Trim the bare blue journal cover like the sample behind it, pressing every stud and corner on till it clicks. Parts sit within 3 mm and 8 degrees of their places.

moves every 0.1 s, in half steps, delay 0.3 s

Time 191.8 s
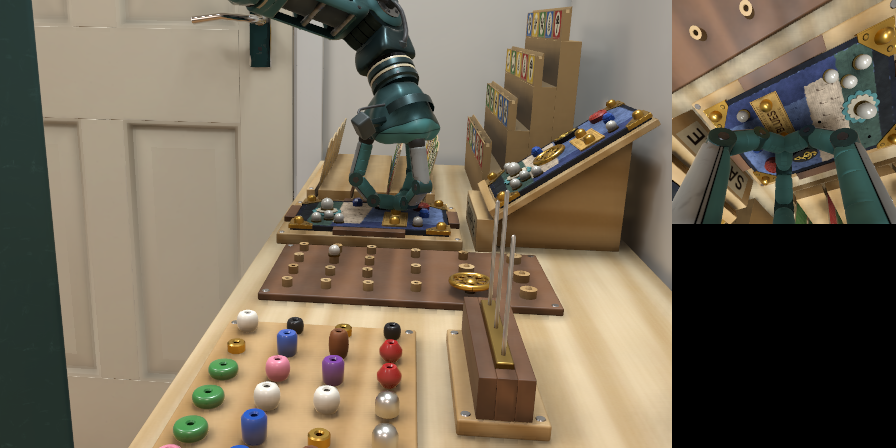C516 R521559474501600501450500587000t500494634i506504634m494503635e465475451

R521478412500532500500t500476502i520511500m480512500
R526486389499534499500t500474504i522512502m478513502
R530492379497532500500
R533496379499530501500t500493501
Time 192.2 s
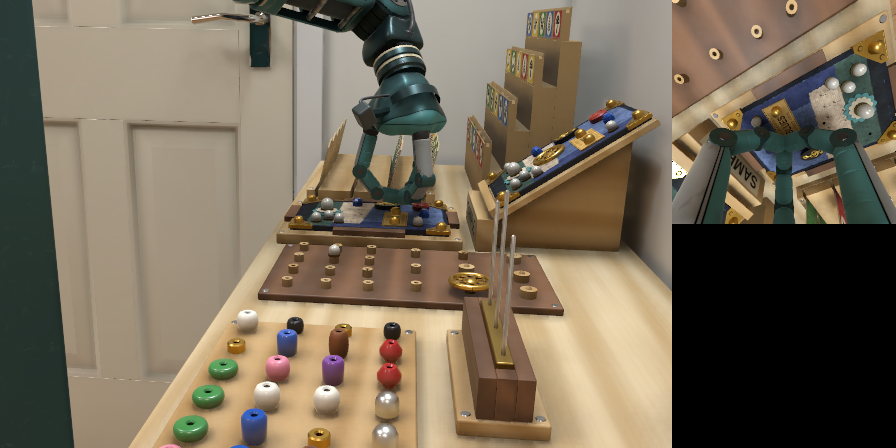C516 R522555468500600500458500591000t500493634i506504634m494503635e463476449

R534500378499530499500
R530504382499530499500t500500498
R527506396497528500500
R522508413497526500500t500500499
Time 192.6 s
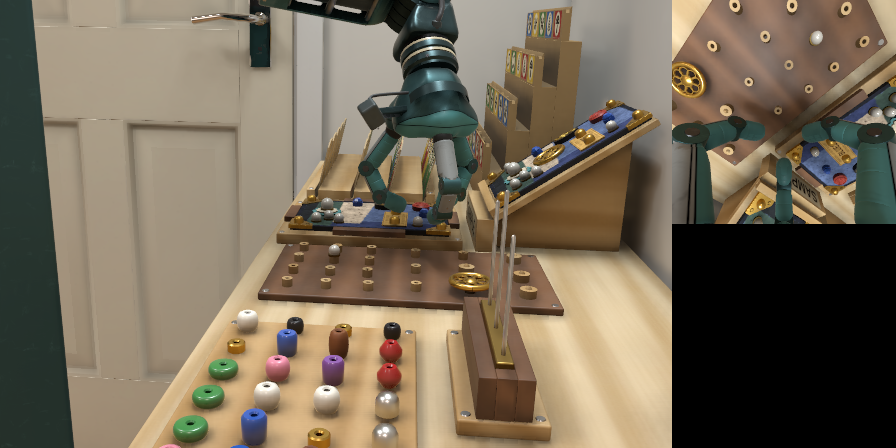C516 R528553444500600501481499598047t500468638i527516636m473515637e463476448

R516510437497520500500
R512510459497514500500
R507508479497508500500
R504504490
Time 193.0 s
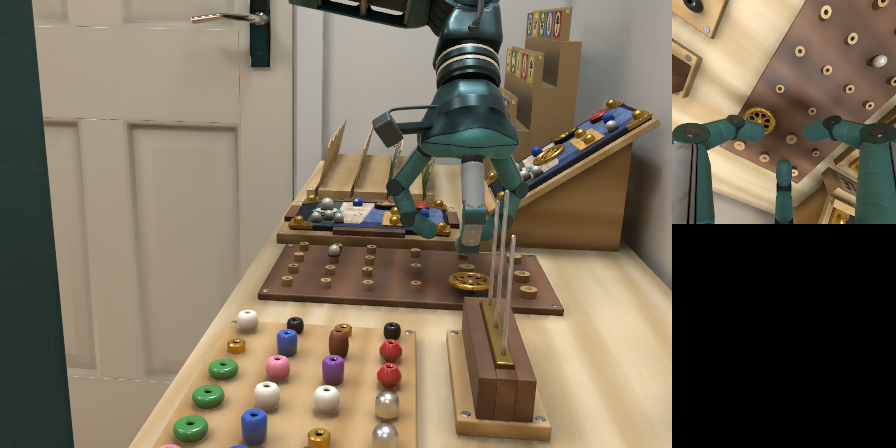C516 R534554421500600501502499600048t500468636i528516636m472516637e472475446

R501504496
hold
R500500500
hold
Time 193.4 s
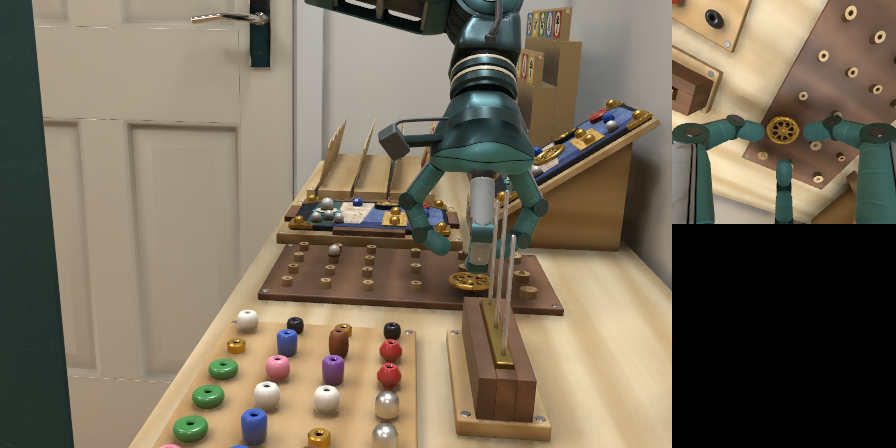C516 R535556415500600500509500600048t500467636i528516636m472516637e477474444

hold
R499512501
R499524501501500499500
R500526500
R500520500
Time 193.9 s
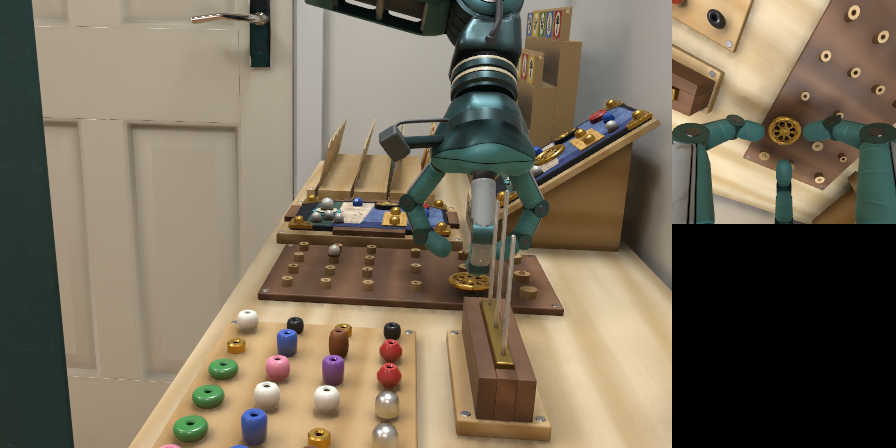C516 R536556415500600500509500600048t500467636i528516636m472516637e477474444

R500514500
R500510500
hold
hold
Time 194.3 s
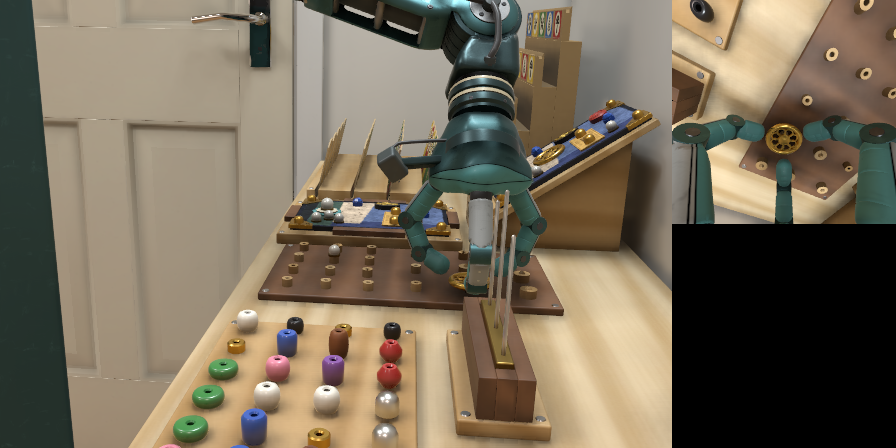C516 R535561415500600500509500600048t500467636i528516636m472516637e479473444

hold
Rt500505500i496498500m505497500
hold
Ri496498500
Rt500505500i496498500m505497500
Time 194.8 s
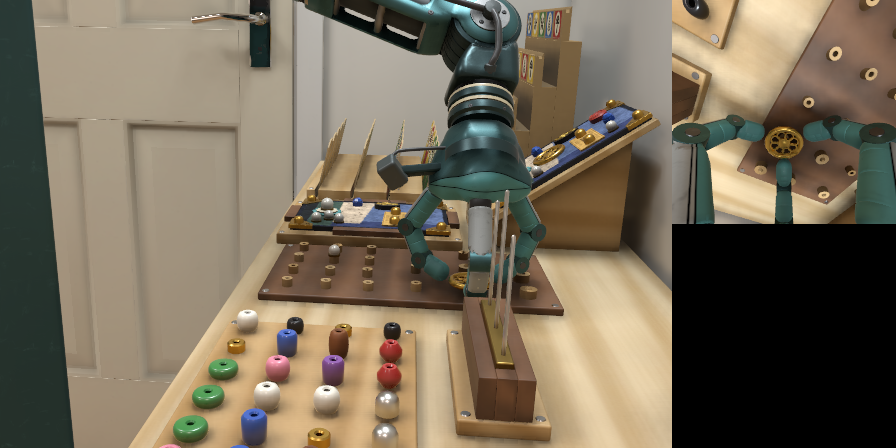C516 R535562415500600500509500600048t500468636i528516636m472516637e480473444

Rt500500501i496498500m501500500
Rt500501499i498499499m502499498
Rt500503498i496498497m505497497
hold
hold
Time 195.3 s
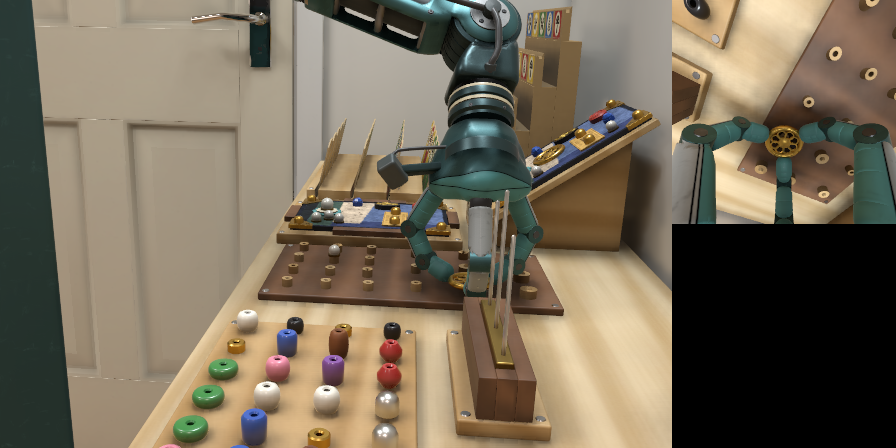C516 R535562415500600500509500600038t500472637i524514637m477513637e479473444

Ri497498499m504498498
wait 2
R500496500
R500492500
R500486500
R499482504t500503498i496497498m504497498
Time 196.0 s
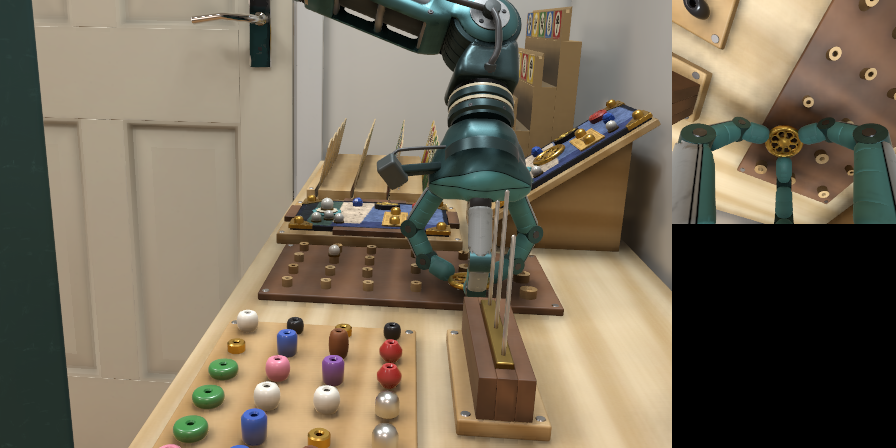C516 R535562415500600500509500600036t500473636i523513636m478513636e479473444

R489478523t500504498i495497497m505497498
R480476547500502500500i494496497
R469480573m506496497
R461484590
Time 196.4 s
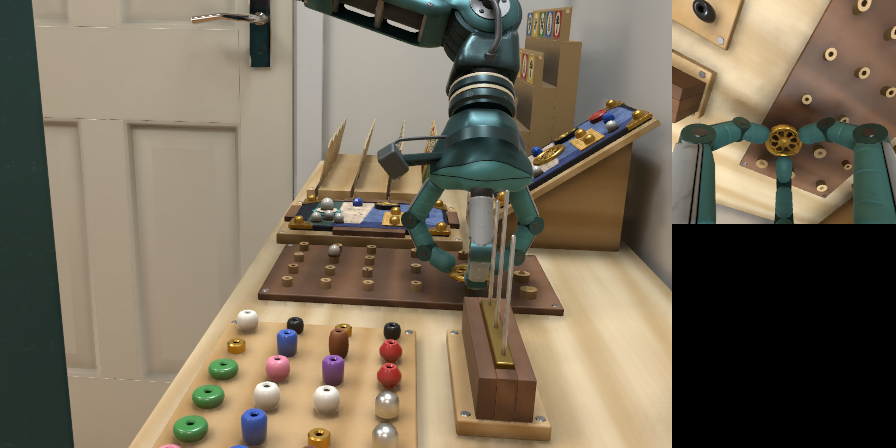C516 R535559415500600500509500600036t500473636i523513636m478513636e478474444

R457490600
R458494601501502501500
R458498601
R457500600
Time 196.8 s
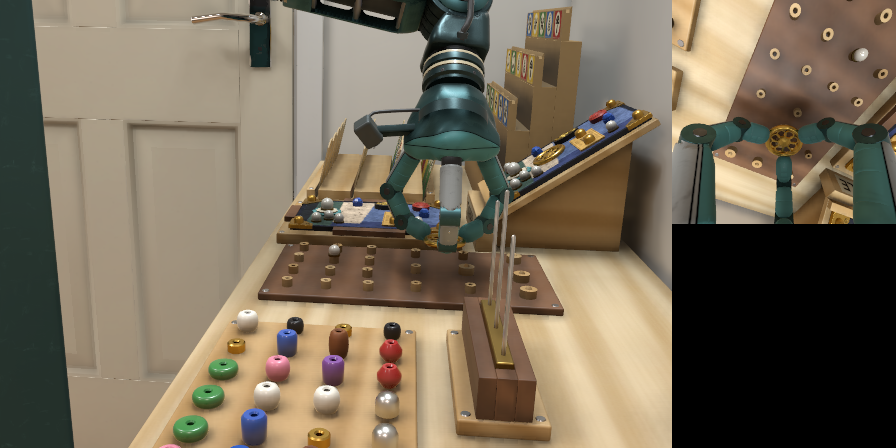C516 R529555430501600500509500600036t500473636i523513636m478513636e468475447

R456504601
R457506600501502501500
R464508587
R471508571503502500500
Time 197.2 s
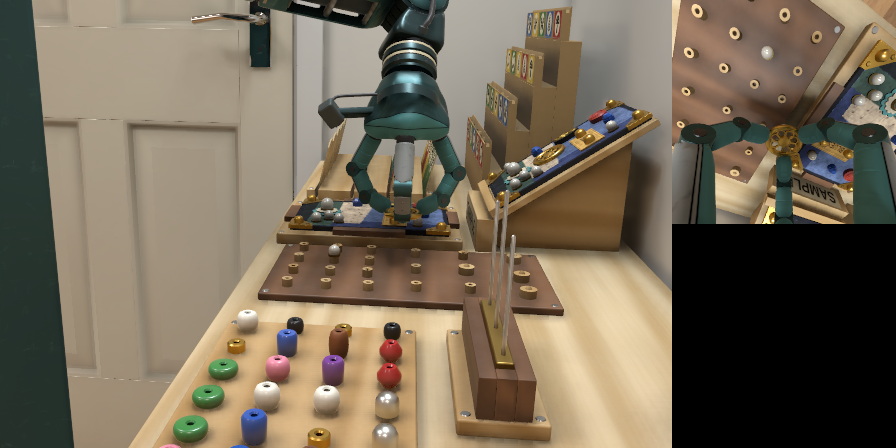C516 R520554451500600499510501599036t500473636i523513636m478513636e463476448

R480510553
R488510536
R492508520
R496504510
